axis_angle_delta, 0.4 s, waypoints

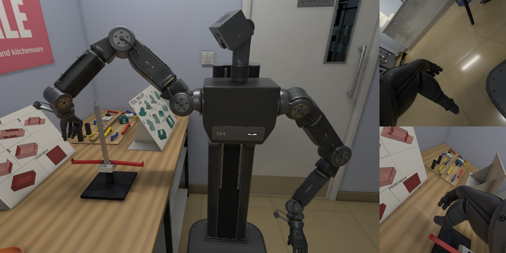R 141 -671 996, 16 -19 -97, -99 -3 -16, 23, tips 13 21 104, 20 57 106, 5 57 105, -8 34 55, -18 33 50. L 171 269 468, 0 0 -100, -100 0 0, 81, tips 13 10 103, 18 -89 104, 3 -90 105, -11 -90 102, -24 -88 86. Base. Camera 912 -102 1386, -91 -9 -39, -9 100 -2

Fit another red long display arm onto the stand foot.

right position: -10.5 0.5 -2.0; rotation: -0.32 0.94 0.09 5.0; gripper: 2.4; thumb: 0.0 0.0 0.0; index: -0.1 0.0 0.0; middle: 0.0 0.0 0.0; ring: 0.0 0.0 0.0; little: 0.0 0.0 0.0
left position: 0.0 0.0 0.0; thumb: 0.0 0.0 0.0
base: 0.0 0.0 0.0
